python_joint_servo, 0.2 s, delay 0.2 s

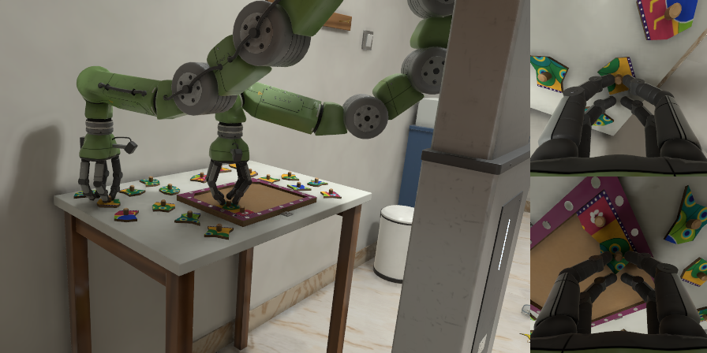R joints -39 -1 39 65 134 129 113, 418 78 33, 0 0 -100, 50 87 0, 16, tips 18 -16 147, 18 16 147, -18 10 146, -18 -10 146. L joints 9 40 3 50 143 113 72, 629 289 25, 0 0 -100, -47 88 0, 9, tips 18 12 147, 18 -13 148, -18 -11 147, -18 11 147. Torso joints 706. Base. Camera -311 802 363, 62 -74 -26, -75 -66 7
right.servo_j([-0.686, -0.024, 0.685, 1.131, 2.334, 2.245, 1.969])
right.gripper.move(0.016)
right.move_thumb(0.018, -0.016, 0.147)
right.move_index(0.018, 0.016, 0.147)
right.move_middle(-0.018, 0.010, 0.146)
right.move_ring(-0.018, -0.010, 0.146)
left.servo_j([0.165, 0.695, 0.047, 0.866, 2.500, 1.964, 1.250])
left.gripper.move(0.009)
left.move_thumb(0.018, 0.012, 0.147)
left.move_index(0.018, -0.013, 0.148)
left.move_middle(-0.018, -0.011, 0.147)
left.move_ring(-0.018, 0.011, 0.147)
torso.move(0.706)
base.move(0.000, 0.000, 0.000)

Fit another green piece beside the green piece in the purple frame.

right.servo_j([-0.645, -0.029, 0.767, 1.112, 2.268, 2.345, 1.822])
right.gripper.move(0.020)
right.move_thumb(0.018, -0.019, 0.146)
right.move_index(0.018, 0.018, 0.146)
right.move_middle(-0.018, 0.017, 0.147)
right.move_ring(-0.018, -0.017, 0.147)
left.servo_j([0.139, 0.533, 0.198, 1.044, 2.354, 2.220, 1.055])
left.gripper.move(0.001)
left.move_thumb(0.018, 0.006, 0.145)
left.move_index(0.018, -0.005, 0.145)
left.move_middle(-0.018, -0.004, 0.145)
left.move_ring(-0.018, 0.004, 0.145)
